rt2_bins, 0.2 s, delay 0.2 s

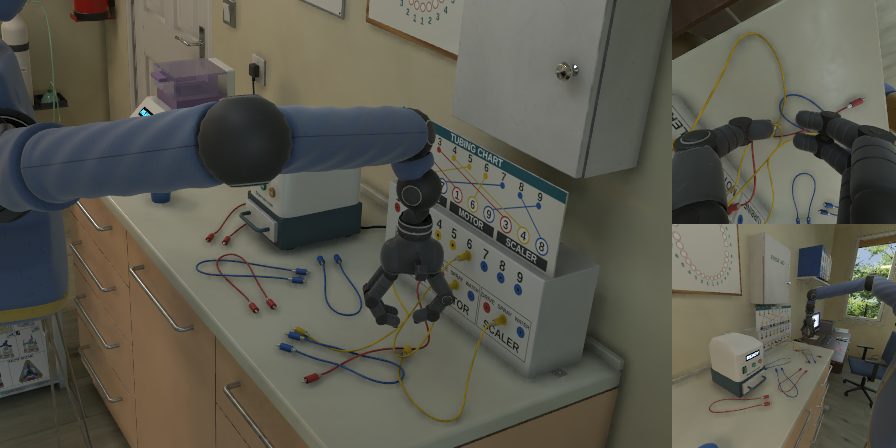R 730 -460 1029, 0 1 -100, -96 27 0, 24, tips 0 -24 158, 15 23 160, -15 22 160. Base. Camera 79 -1747 1909, 33 84 -44, 94 -34 5

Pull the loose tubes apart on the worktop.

0 128 129 122 128 127 127 220 128 130 128 128 128 128 128 126 128 128 128 128
